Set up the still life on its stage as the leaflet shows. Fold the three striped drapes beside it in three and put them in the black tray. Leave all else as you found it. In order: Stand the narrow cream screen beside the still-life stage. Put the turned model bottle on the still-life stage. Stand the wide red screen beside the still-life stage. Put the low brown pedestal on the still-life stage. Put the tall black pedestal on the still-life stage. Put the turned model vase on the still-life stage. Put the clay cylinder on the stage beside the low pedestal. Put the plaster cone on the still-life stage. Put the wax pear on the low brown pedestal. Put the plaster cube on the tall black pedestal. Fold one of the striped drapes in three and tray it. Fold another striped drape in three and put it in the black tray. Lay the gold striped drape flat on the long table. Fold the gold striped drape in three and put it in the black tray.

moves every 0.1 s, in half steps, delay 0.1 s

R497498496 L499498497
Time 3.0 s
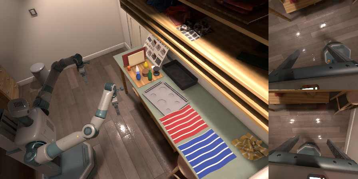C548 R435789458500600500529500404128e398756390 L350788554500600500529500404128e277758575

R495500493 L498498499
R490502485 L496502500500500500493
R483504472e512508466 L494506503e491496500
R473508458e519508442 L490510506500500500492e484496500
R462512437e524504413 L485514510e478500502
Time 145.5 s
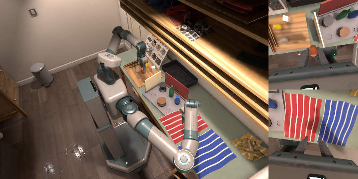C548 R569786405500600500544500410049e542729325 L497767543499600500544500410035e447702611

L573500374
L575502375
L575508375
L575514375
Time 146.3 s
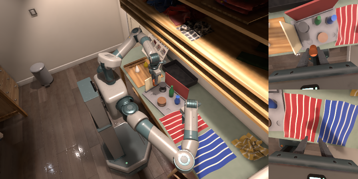C548 R569786405500600500544500410049e542729325 L521770504499600500544500410035e490696583

L574550388
L573556390
L573562394
L570572400
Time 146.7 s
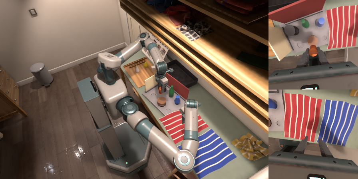C548 R569786405500600500544500410049e542729325 L534779484499600500544501410035e508701561

L561590415
L548608435e547572425
L532622459e535578446
Re502496501 L522626478
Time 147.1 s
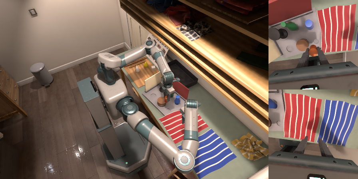C548 R569786405500600500544500410049e542729325 L543791471499600500544501410035e515709550

L512616491
L507598495
L504574497
L501552498
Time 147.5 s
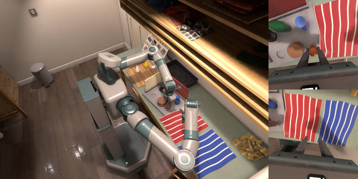C548 R569786405500600500544500410049e542728325 L546811468500600500544500410035e518722545

R497498501 L498530499
hold
hold
hold
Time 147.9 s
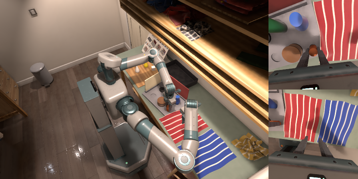C548 R569786405500600500544500410049e542728325 L546816468500600500544500410035e518725545

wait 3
L498496503
hold
hold
L497498501
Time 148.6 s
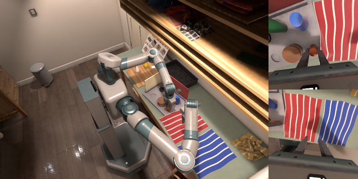C548 R569786405500600500544500410049e542728325 L546816468500600500544500410035e518725545

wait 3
L497500501
L497502501
L496504500
L496504500
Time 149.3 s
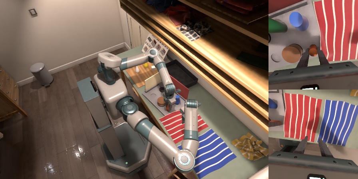C548 R569786405500600500544500410049e542728325 L546817468500600500544500410035e518725545

L496506500
L497506501
hold
L499504502
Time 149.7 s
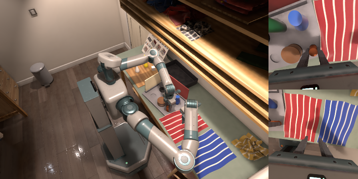C548 R569786405500600500544500410049e542728325 L546818468500600500544500410035e518726545

L497504501
L497506501
hold
L497504501
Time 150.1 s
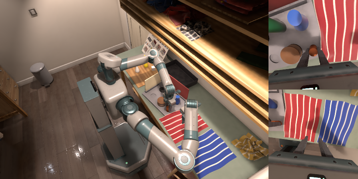C548 R569786405500600500544500410049e542728325 L546819468500600500544500410035e518726545

L497504501
L497506501
L497498501
hold
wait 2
